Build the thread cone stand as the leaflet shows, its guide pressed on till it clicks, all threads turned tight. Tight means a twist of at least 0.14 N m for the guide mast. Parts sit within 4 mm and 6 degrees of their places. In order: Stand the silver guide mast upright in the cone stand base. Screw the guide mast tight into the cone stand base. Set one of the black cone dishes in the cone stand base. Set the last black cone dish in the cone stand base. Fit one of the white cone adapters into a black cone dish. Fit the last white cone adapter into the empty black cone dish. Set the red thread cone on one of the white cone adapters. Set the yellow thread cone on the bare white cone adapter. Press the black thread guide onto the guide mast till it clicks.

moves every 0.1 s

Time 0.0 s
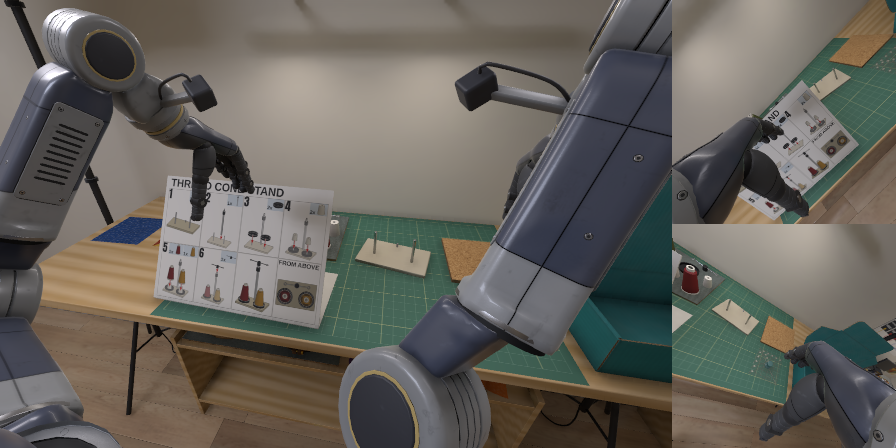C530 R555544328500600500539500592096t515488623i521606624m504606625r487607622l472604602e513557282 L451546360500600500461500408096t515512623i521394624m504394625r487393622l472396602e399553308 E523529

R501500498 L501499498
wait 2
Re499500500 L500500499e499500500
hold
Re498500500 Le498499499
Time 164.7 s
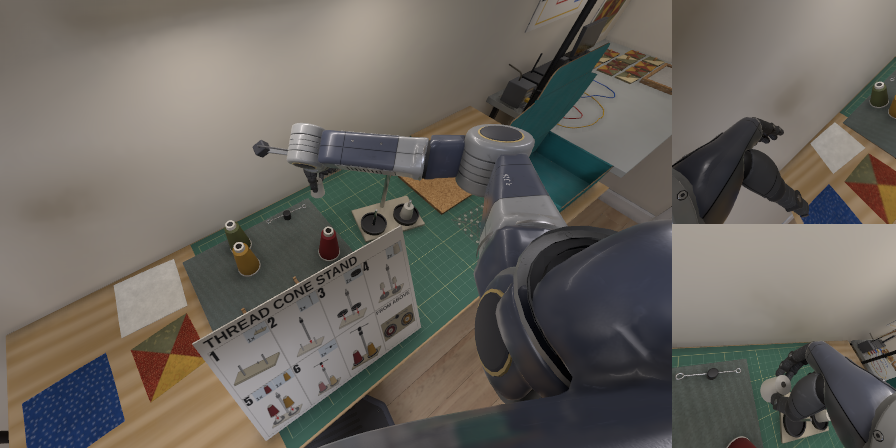C555 R486633383500600500519500598024t515527624i524565626m506566625r489542556l478542551e558574336 L371589291500600500539500408096t515512623i521394624m504394625r487393622l472396602e379585204 E477554

R528494513500530500500
R530498510500530499500
R532501508500530499500e494502501
R534504506500530500500e496503500
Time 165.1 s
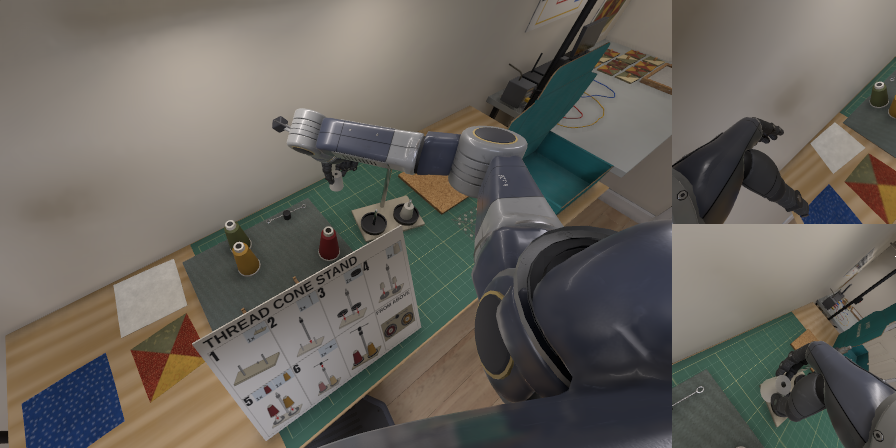C555 R500632388500600500561500579024t515527624i524565626m506566625r489542556l478542551e556575336 L371589291500600500539500408096t515512623i521394624m504394625r487393622l472396602e379585204 E477554

R535507503500530500500e499507498
R536511499500530499500e500509497
R536516494500530499500e502511496
R536519490500529500500
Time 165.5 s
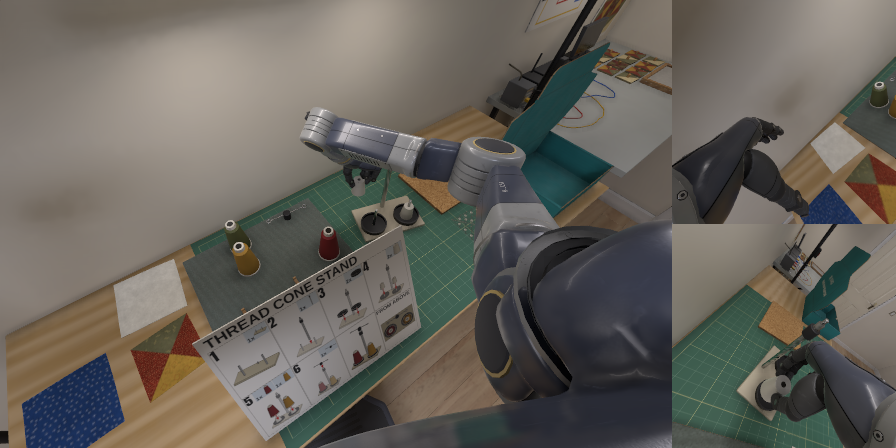C555 R515638387500600500590500544024t515527624i524565626m506566625r489542556l478542551e557579335 L371589291500600500539500408096t515512623i521394624m504394625r487393622l472396602e379585204 E477554

R533520487500525500500
R529519486500521499500
R521515487500515499500
R513510491500510500500
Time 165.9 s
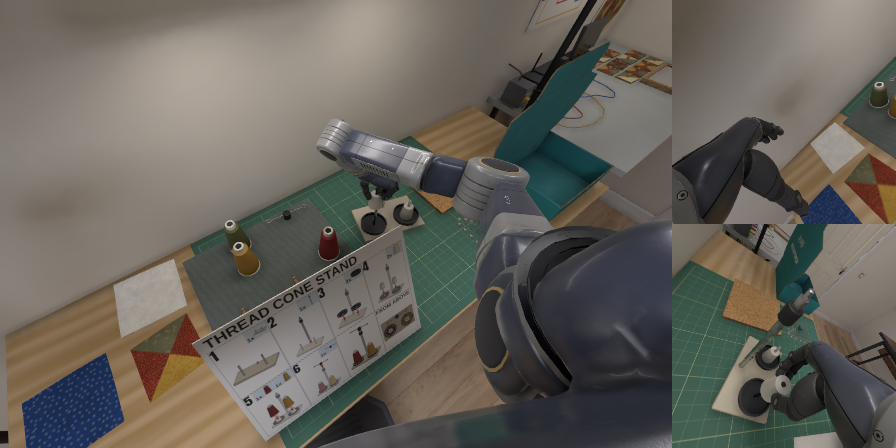C555 R526646382500600500599500516024t515527624i524565626m506566625r489542556l478542551e561586331 L371589291500600500539500408096t515512623i521394624m504394625r487393622l472396602e379585204 E477554

R506504495
hold
hold
R501500499
R501500498502500501500
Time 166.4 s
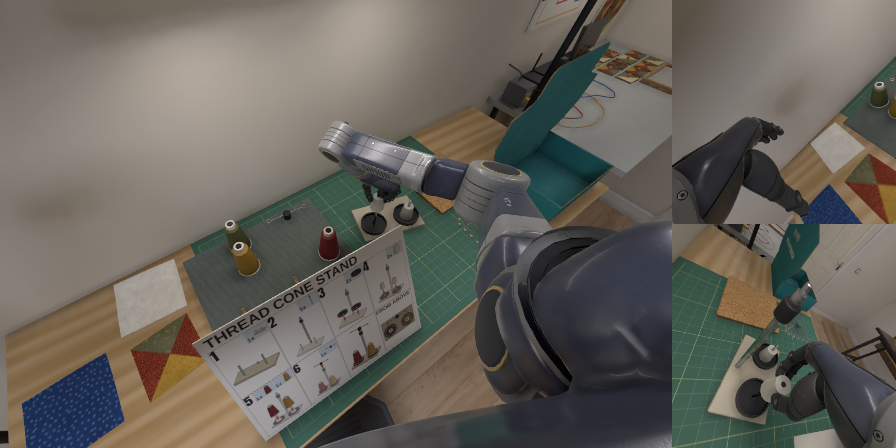C555 R527647381500600500599500514024t515527624i524565626m506566625r489542556l478542551e561587331 L371589291500600500539500408096t515512623i521394624m504394625r487393622l472396602e379585204 E477554

R501501496503500501500
R501503497502500501500
R501504498
R501505499
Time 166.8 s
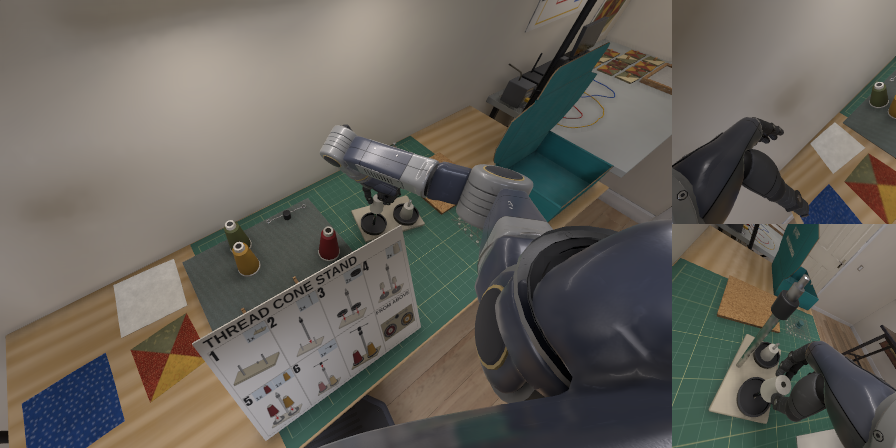C555 R527648380499600503599501514024t515527624i524565626m506566625r489542556l478542551e563588330 L371589291500600500539500408096t515512623i521394624m504394625r487393622l472396602e379585204 E477554

R501505499
R501505499501500500500
R501505499
R501504499e499498501
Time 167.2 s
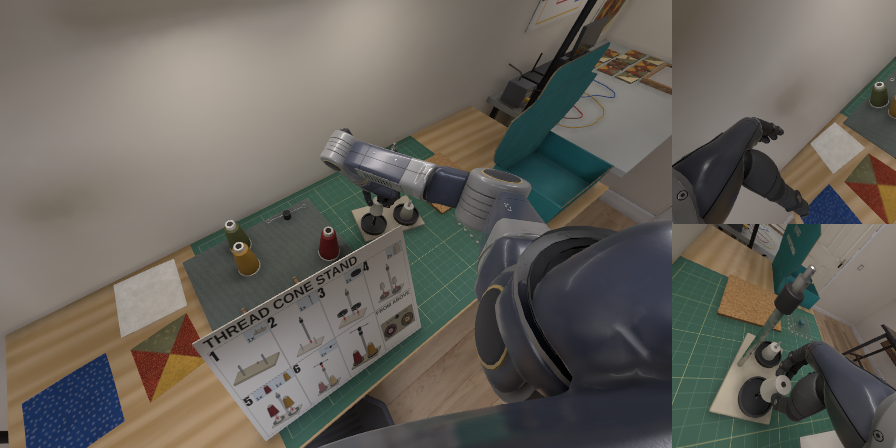C555 R527650380499600504599501514024t515527624i524565626m506566625r489542556l478542551e563589329 L371589291500600500539500408096t515512623i521394624m504394625r487393622l472396602e379585204 E477554

R501503499
hold
hold
hold
R501504499
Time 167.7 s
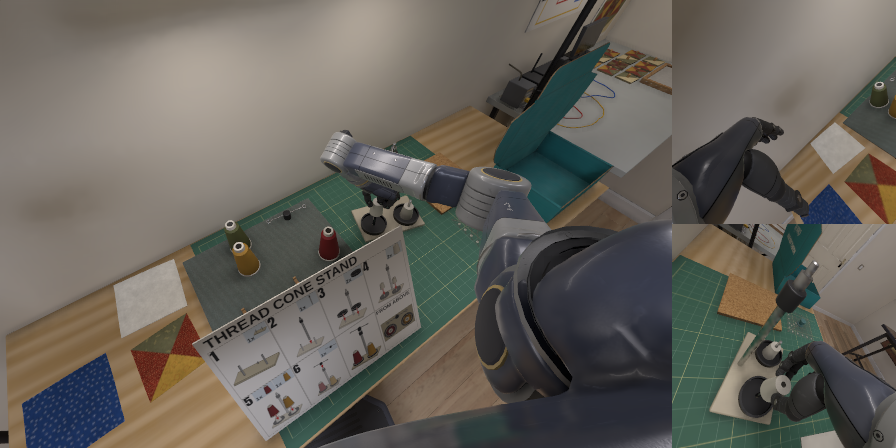C555 R527652380499600504599501514024t515527624i524565626m506566625r489542556l478542551e563589329 L371589291500600500539500408096t515512623i521394624m504394625r487393622l472396602e379585204 E477554

R501509499
R500515499
R500520499
R501523499
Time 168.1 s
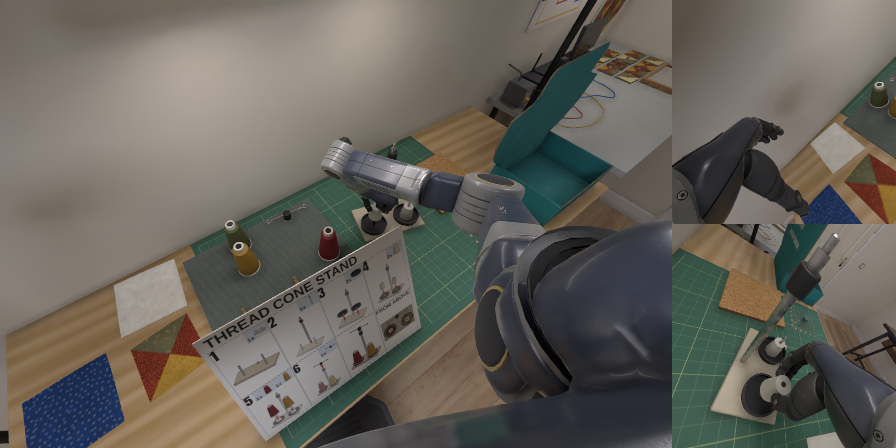C555 R527658380499600504599501514024t515527624i524565626m506566625r489542556l478542551e561592328 L371589291500600500539500408096t515512623i521394624m504394625r487393622l472396602e379585204 E477554

R501522499500500501500t501514496m499494498r500501500
R501518499
R501513499
R501508499
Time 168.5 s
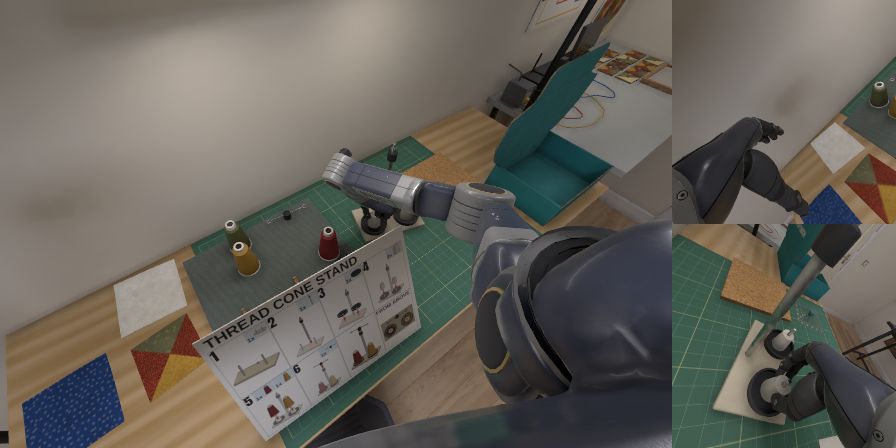C555 R527666380498600503599501514023t515527624i524565626m506565625r490543556l478542551e559595327 L371589291500600500539500408096t515512623i521394624m504394625r487393622l472396602e379585204 E477554

R501504499
hold
R500500499
hold
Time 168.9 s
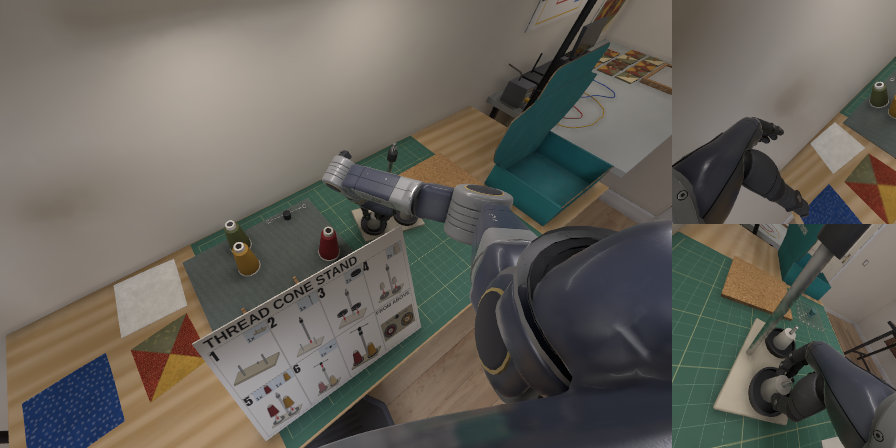C555 R527668380498600504599501514023t515527624i524565626m506565625r490543556l478542551e558596327 L371589291500600500539500408096t515512623i521394624m504394625r487393622l472396602e379585204 E477554

hold
Rt500510498i499493498m500496499
Rt500504499i500498499m500499499
Rt500499500i500501500m500501500
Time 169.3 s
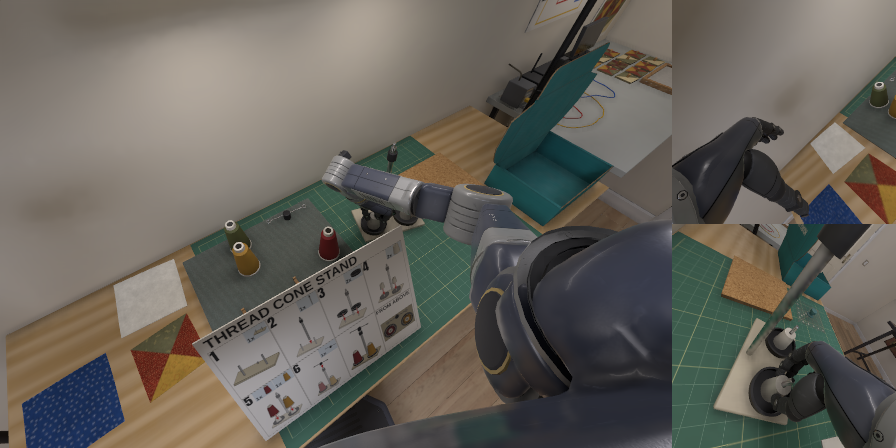C555 R527668380498600504599501514025t515526624i524566626m506566625r490543556l478542551e558596327 L371589291500600500539500408096t515512623i521394624m504394625r487393622l472396602e379585204 E477554

Rt500498500i500502500m500502500
Rt500497500i500503500m500503500
Rt500496500i500504500m500504500
Rt500492500i500510500m500508500r500498503l501498502
Rt500494500i500508500r500499503l500499503
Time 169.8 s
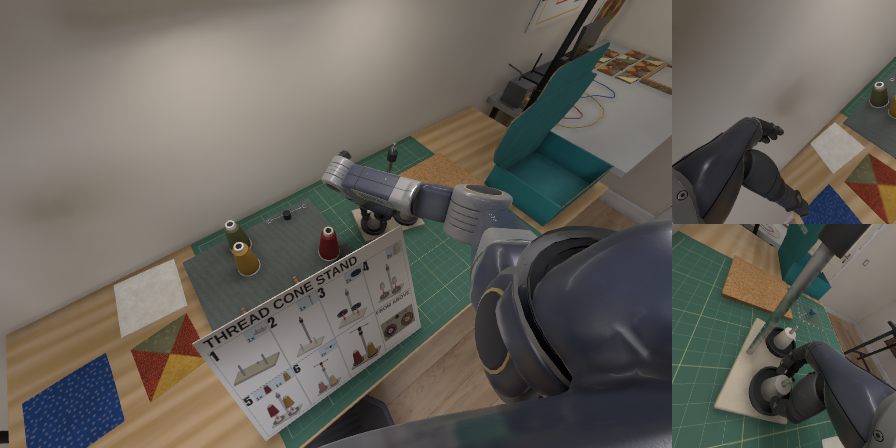C555 R526668380498600503599501514035t515521624i524571626m506571625r490543556l478542551e558596327 L371589291500600500539500408096t515512623i521394624m504394625r487393622l472396602e379585204 E477554

Rm501505500r500498506l501498505
Rr500500504l500499503
Rt500497500i500503500m501503500r500499503l501498503
R501499499t500494500i500506500m500506500r500500502l501499503
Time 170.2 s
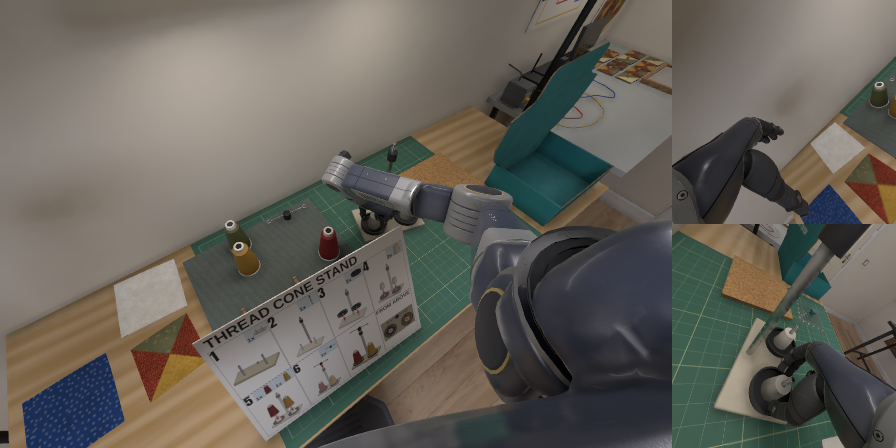C555 R526668380498600503599501514044t515517624i524577626m506576625r490541562l478539556e558596327 L371589291500600500539500408096t515512623i521394624m504394625r487393622l472396602e379585204 E477554

R501497499m500506500r500500502e499496503
R501492499r500500502
R500487498500498500500r500500502l500500501
R497479496500495500500l500500501
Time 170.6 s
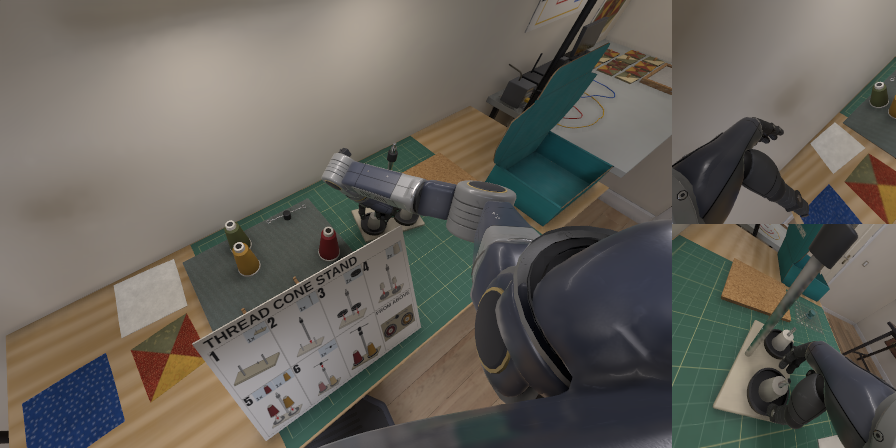C555 R526665380498600504599501515055t514512624i524582626m506582625r490541564l479539559e560594327 L371589291500600500539500408096t515512623i521394624m504394625r487393622l472396602e379585204 E477554

R493471494499490500500
R488467491499484500500r500499501e511486505
R483466487499479499500e511484505
R479470483499475499500e509484505
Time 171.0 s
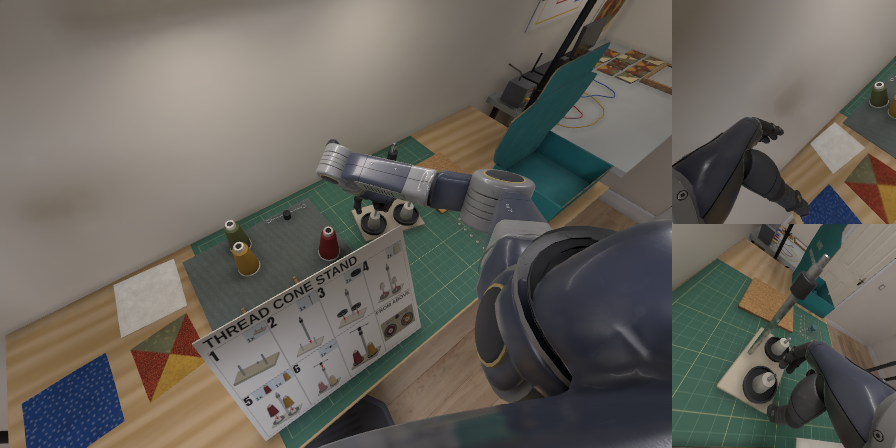C555 R521651376498600502593501537056t515512624i524582626m506582625r490540566l479539559e565588329 L371589291500600500539500408096t515512623i521394624m504394625r487393622l472396602e379585204 E477554

R474475481499473499500
R472480480499472499500
R470484479499472500500
R469490477500473500500e496491505
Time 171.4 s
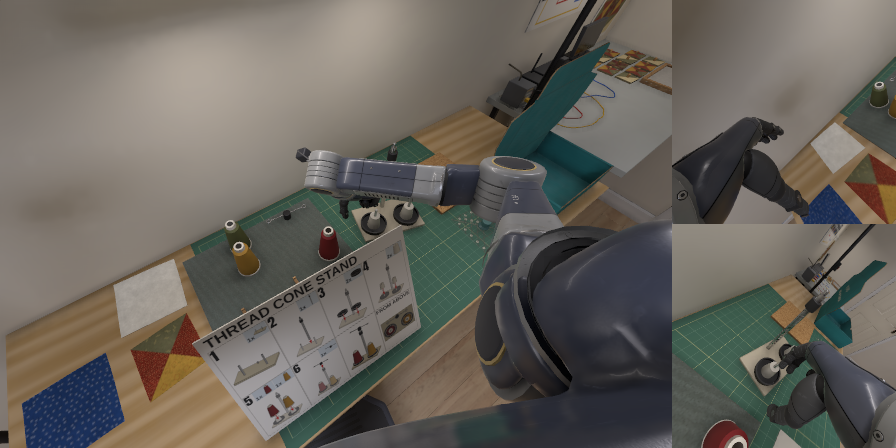C555 R509642368499600500569501572056t515512624i524582626m506582625r490540566l479539559e566584331 L371589291500600500539500408096t515512623i521394624m504394625r487393622l472396602e379585204 E477554

R469495477500475499500e492492506
R472499479499479499500e489496505
R476502482499484500500e489499504
R483503487500490501500
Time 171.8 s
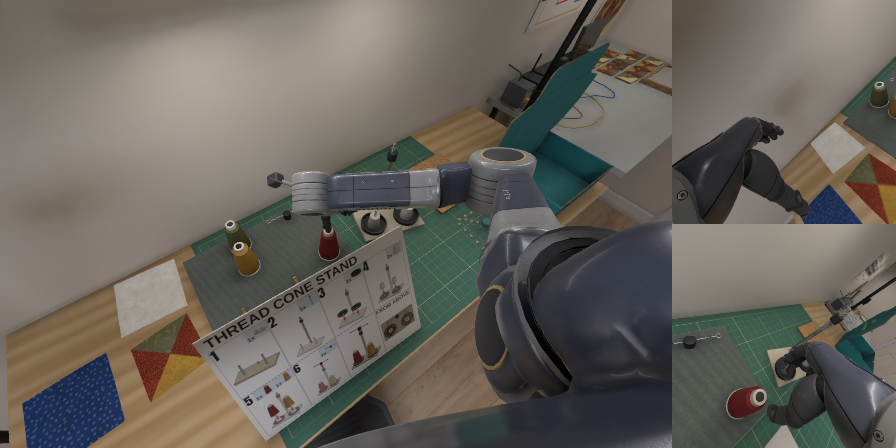C555 R496641359501600500542500591056t515512624i524582626m506582625r490540566l479539559e562581333 L371589291500600500539500408096t515512623i521394624m504394625r487393622l472396602e379585204 E477554

R490503492500494501500
R496502496500497500500
hold
hold
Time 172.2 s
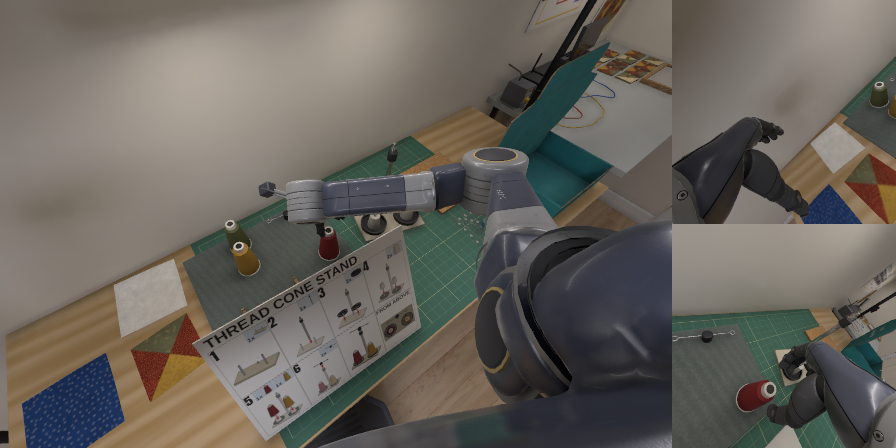C555 R493642357500600500537500593056t515512624i524582626m506582625r490540566l479539559e561582333 L371589291500600500539500408096t515512623i521394624m504394625r487393622l472396602e379585204 E477554

R501503499
R501507499
R501513499
R501517499
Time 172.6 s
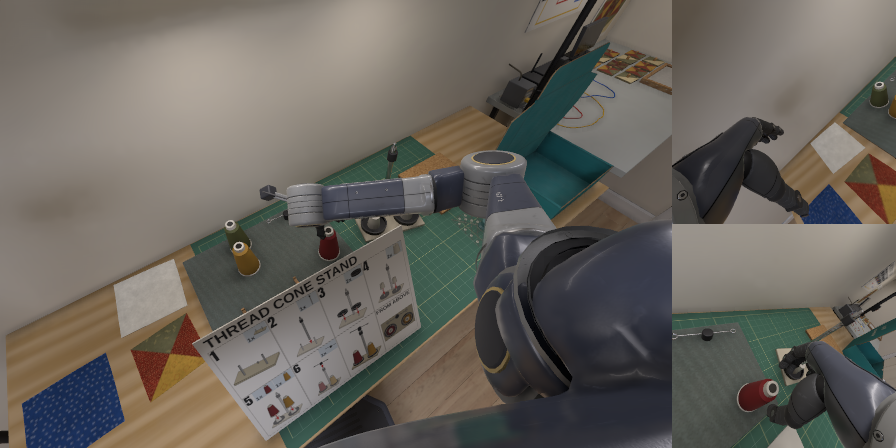C555 R493645357500600500537500593056t515512624i524582626m506582625r490540566l479539559e560584333 L371589291500600500539500408096t515512623i521394624m504394625r487393622l472396602e379585204 E477554

R500519499
R500519499e497506498
R501517500e498504499
R502514499t500505500i500496500m500496500
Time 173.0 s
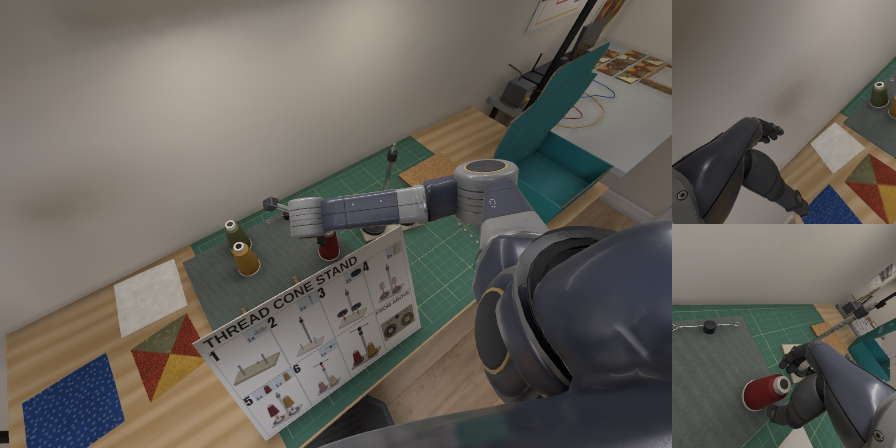C555 R493653357500600500537500593056t515512624i524582626m506582625r490540566l479539559e559587332 L371589291500600500539500408096t515512623i521394624m504394625r487393622l472396602e379585204 E477554

R501510499i500495500m500495500
R501506499t500505500i500495500m500495500
Rt500504500i500495500m500495500
Rt500504500i500494500m500495500
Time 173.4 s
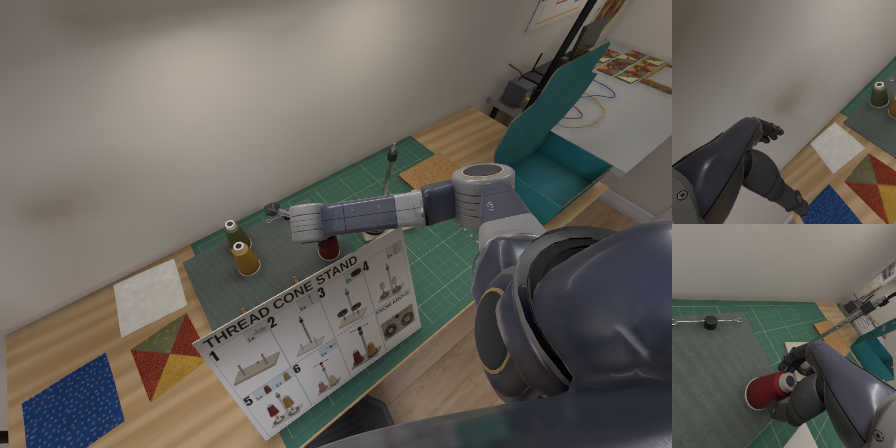C555 R493657356500600500537500593045t515517624i524577626m506577625r490540566l479539559e559588331 L371589291500600500539500408096t515512623i521394624m504394625r487393622l472396602e379585204 E477554

Ri500494500m500495500
Rt500504500i500494500m500495500
Rt500504500i500494500m500495500
Rt500499500i500499499m500495500
Rt501504499i499496499m500498499
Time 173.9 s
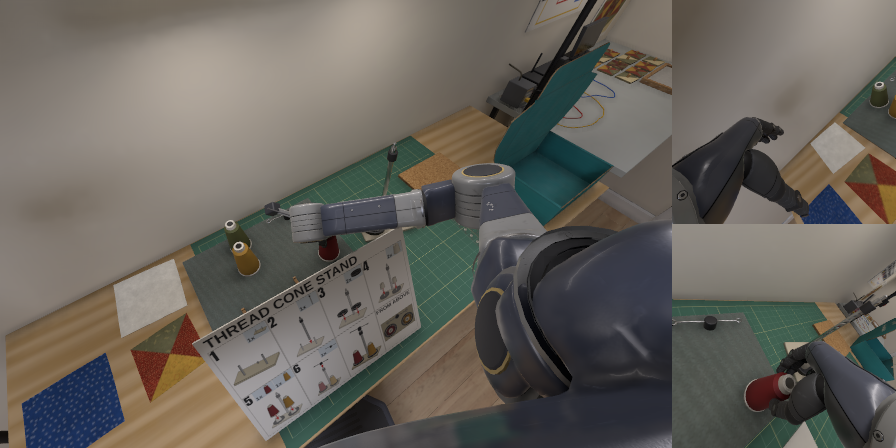C555 R493657356500600500537500593037t515519625i524571626m506571626r490540566l479539559e559588331 L371589291500600500539500408096t515512623i521394624m504394625r487393622l472396602e379585204 E477554

Rt501513497i499493498m500496498r500501498l500501498
Rt502522495i499490498m500494497r500500497l501500497
Ri499490498m499492498l501501497
Rt502521496i499489498m499492498r500500497l501501497
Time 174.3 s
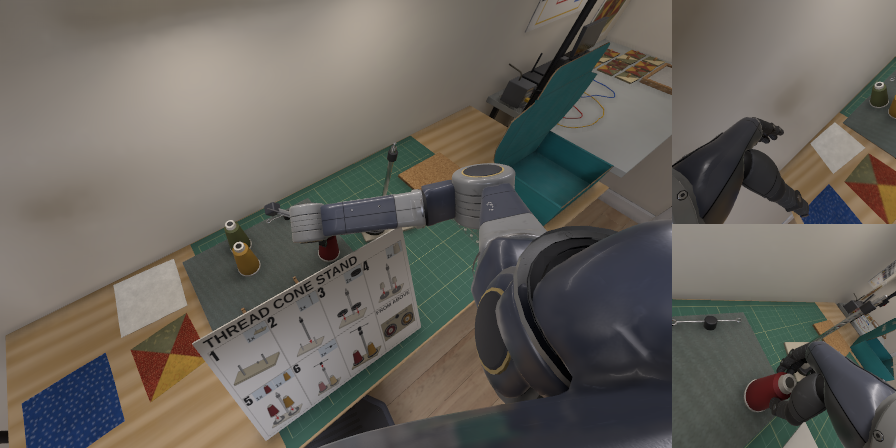C555 R493657356500600500537500593034t515521624i524570625m506570625r490540563l479539557e559588331 L371589291500600500539500408096t515512623i521394624m504394625r487393622l472396602e379585204 E477554

Rt502520496r500500497
Rm500491497l500500498
Rr500500497l500500498
R502498500
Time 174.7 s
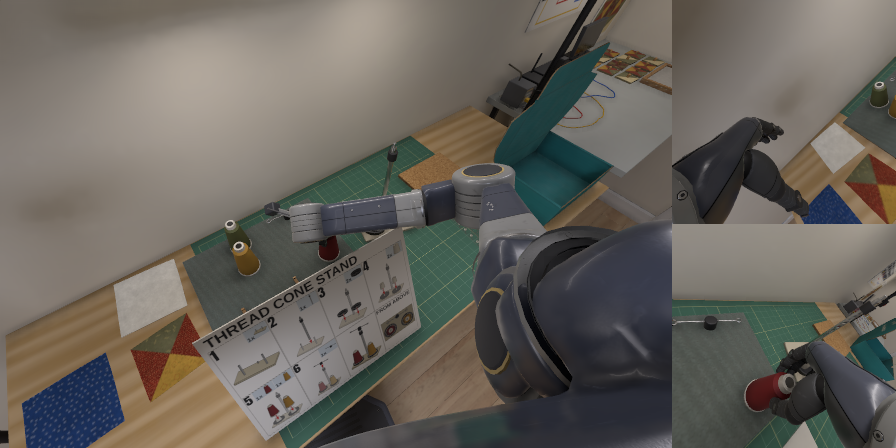C555 R493656356500600500537500593034t515521624i525570626m506570625r490540560l479540554e559588331 L371589291500600500539500408096t515512623i521394624m504394625r487393622l472396602e379585204 E477554

R502494501r500501497l500501498
R506488503
R511483505
R517479510r500501498l500501499e517486501
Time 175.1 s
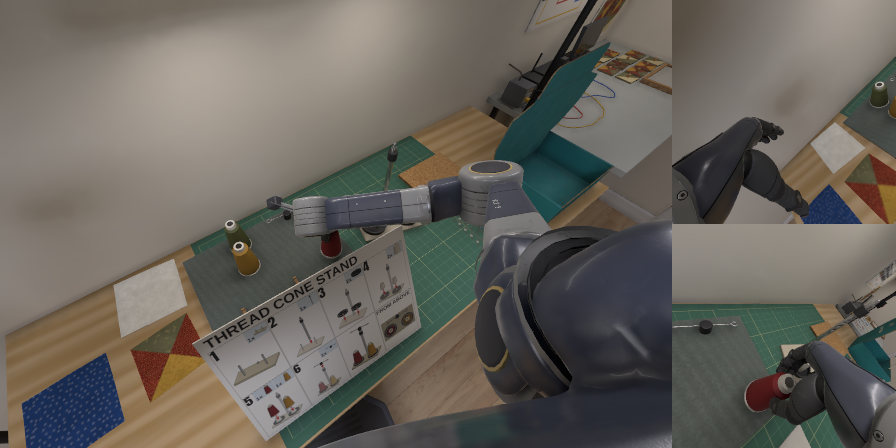C555 R495652358500600500537500593034t515521624i525570626m506570625r490541558l478541552e562586331 L371589291500600500539500408096t515512623i521394624m504394625r487393622l472396602e379585204 E477554

R522476514e521483500
R527476517e525483497
R530477519i498488497r500501499l500500499e527482495
R531479520e527483493
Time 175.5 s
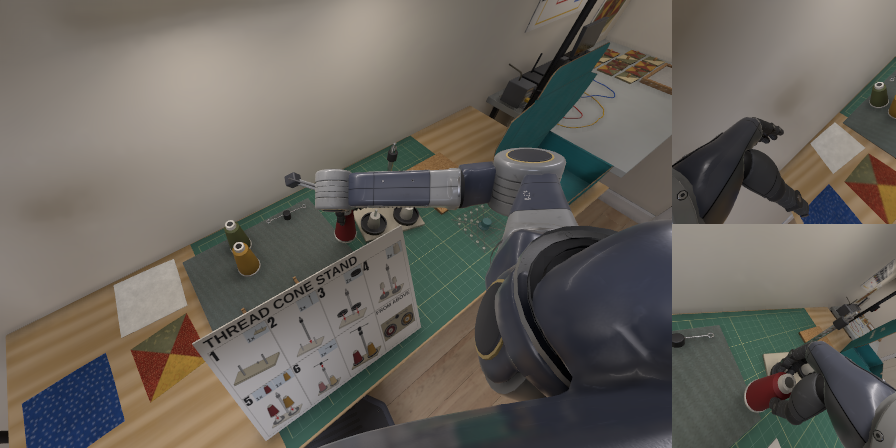C555 R506642366500600500537500593034t515521624i525570626m506570625r490542556l478542551e573578330 L371589291500600500539500408096t515512623i521394624m504394625r487393622l472396602e379585204 E477554

R531480520e526485491
R531483520e524486490
R532486521e523488489
R529490519e518492490
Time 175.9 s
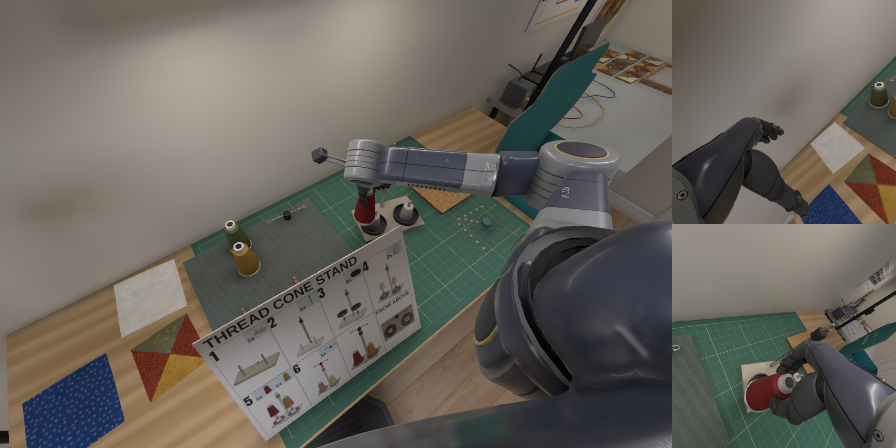C555 R519635375500600500537500593034t515521624i524570626m506570625r490542556l478541551e584572325 L371589291500600500539500408096t515512623i521394624m504394625r487393622l472396602e379585204 E477554

R524494515e513494492
R517497510e509496494
R511499506e505497497
R505500502
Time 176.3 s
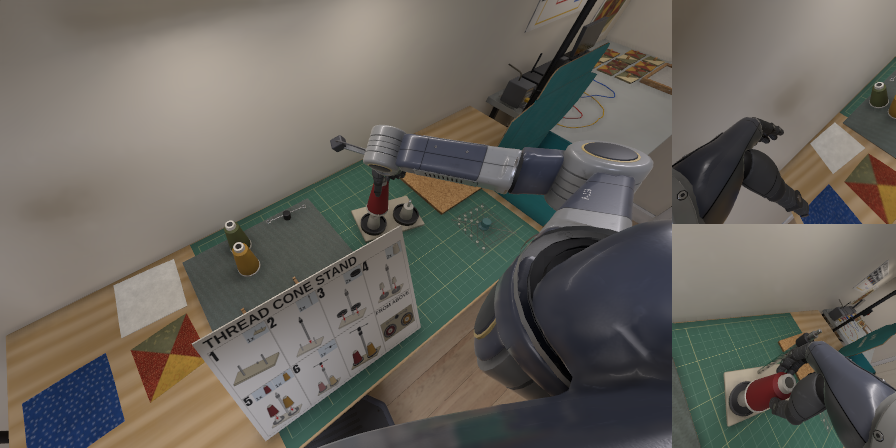C555 R526634380500600500537500593034t515521624i524570626m506570625r490542556l478541551e588570322 L370589291500600500539500408096t515512623i521394624m504394625r487393622l472396602e379585204 E477554

hold
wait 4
R500499499
hold
hold
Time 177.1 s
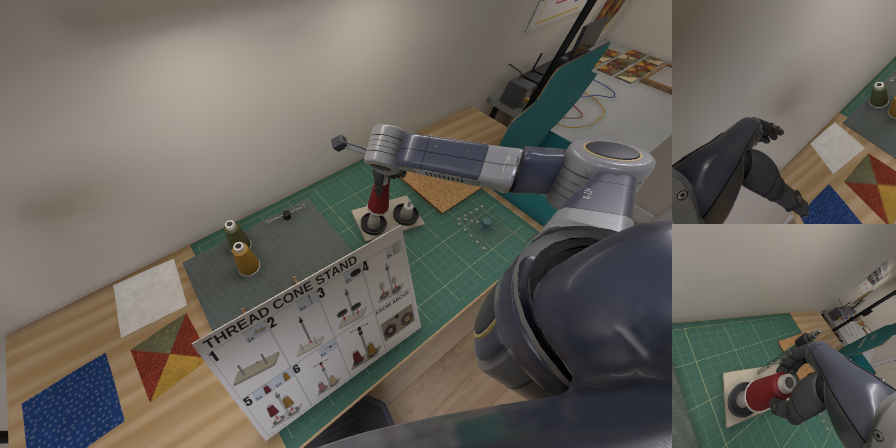C555 R527634381500600500537500593034t515521624i524570626m506570625r490542556l478541551e588570323 L371589291500600500539500408096t515512623i521394624m504394625r487393622l472396602e379585204 E477554

R500502499500500501500
R499505499501500501500
R499512499
R499518500501500501500
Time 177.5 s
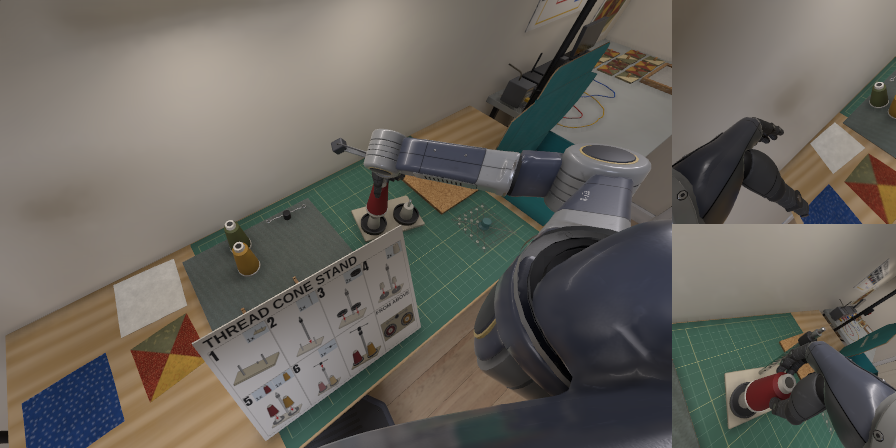C555 R526637381500600501537500593034t515521624i524570626m506570625r490542556l478541551e588572322 L371589291500600500539500408096t515512623i521394624m504394625r487393622l472396602e379585204 E477554

R500522500
R501525499e495511500
R501525499
R501524499
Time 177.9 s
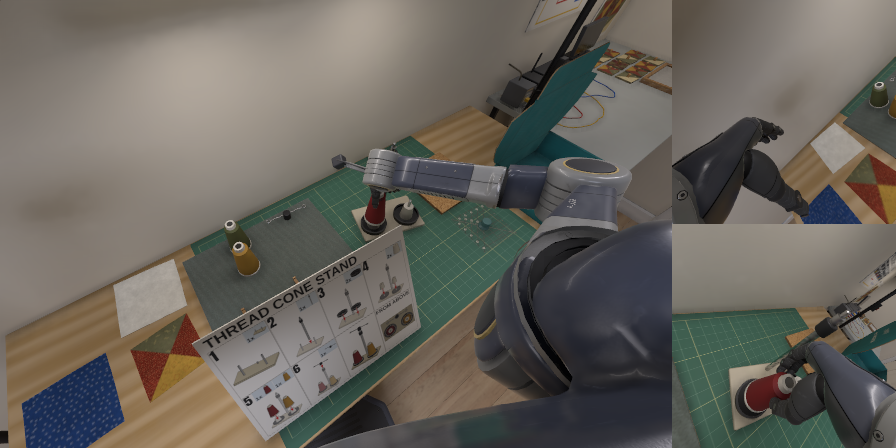C555 R526647381499600501537500593034t515521624i524570626m506570625r490542556l478541551e587578321 L371589291500600500539500408096t515512623i521394624m504394625r487393622l472396602e379585204 E477554

R500519498
R500514498
R501509499
R501504499
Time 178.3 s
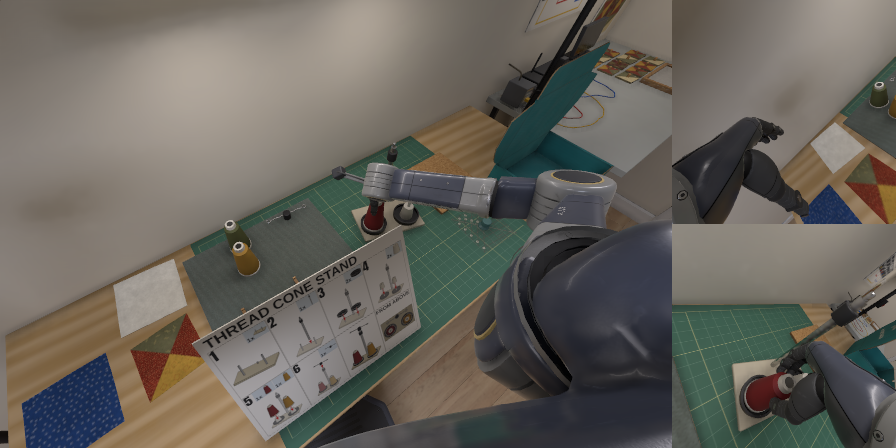C555 R526655381499600501537500593034t515521624i524570626m506570625r490542556l478541551e585582321 L371589291500600500539500408096t515512623i521394624m504394625r487393622l472396602e379585204 E477554

hold
R500500499
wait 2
Rt501515497i499491498m500494498
Rt500505499i499497499m500498499
Rt500499500i500501500m500501500
R501500499t500498500i500502500m500502500
Rt500497500i500503500m500503500
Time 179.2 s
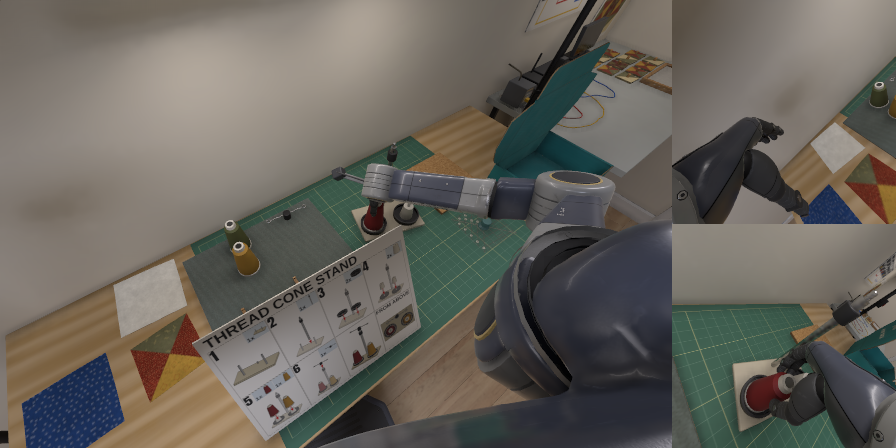C555 R526655381499600501537500593038t514519624i524572626m506572625r490542556l478541551e585582321 L371589291500600500539500408096t515512623i521394624m504394625r487393622l472396602e379585204 E477554

Rt500496500i500504500m500504500
Rt500491500i500511500m500510500r500500503l501499504
Rt501494500i500509500r500499503l500499503
Rr500498507l501498506
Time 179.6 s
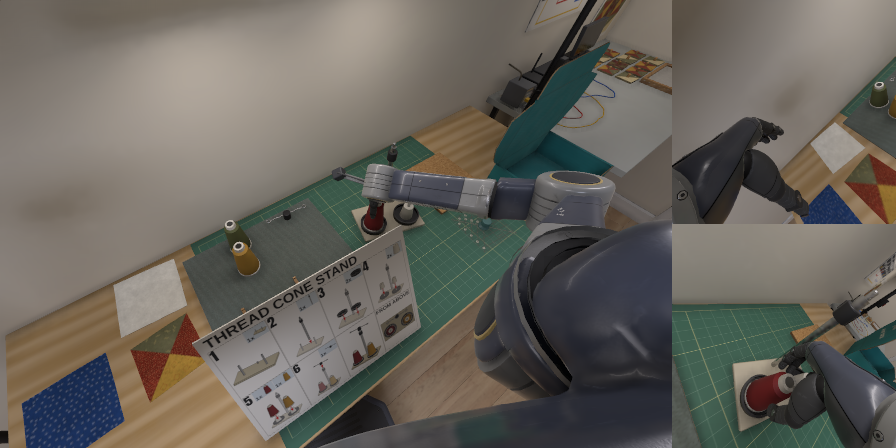C555 R526655381499600501537500593055t515512624i524582626m506581625r490542558l478540554e585582321 L371589291500600500539500408096t515512623i521394624m504394625r487393622l472396602e379585204 E477554

Rr500499504l500499503
Rr500499503
Rr500500502l500500502
R500497499
R499491499r500500502e499493504
